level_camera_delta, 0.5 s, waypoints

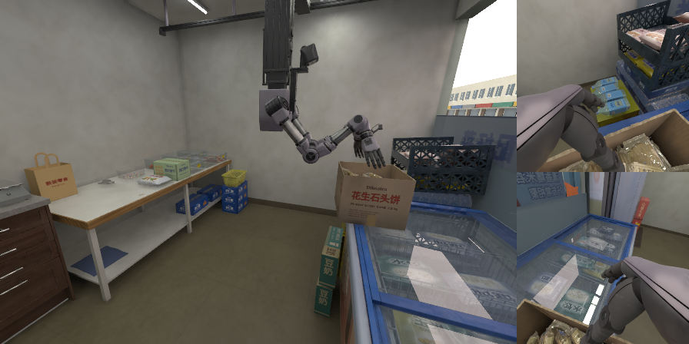R 651 245 1094, 46 89 1, -29 16 -94, 96, tips 15 -12 123, 26 105 124, 5 106 125, -16 106 122, -40 102 103. L 781 292 1485, 36 89 -27, -27 -18 -95, 96, tips 15 9 124, 26 -102 126, 5 -102 126, -16 -103 122, -39 -98 105. Base. Camera 651, 0 27 96, 100 -1 0

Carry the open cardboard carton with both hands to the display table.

R504498508501498501500t500500500i500500500m500500500r500500500l500500500 L500500500500500500500t500500500i500500500m500499500r500500499l500498500 B500500500
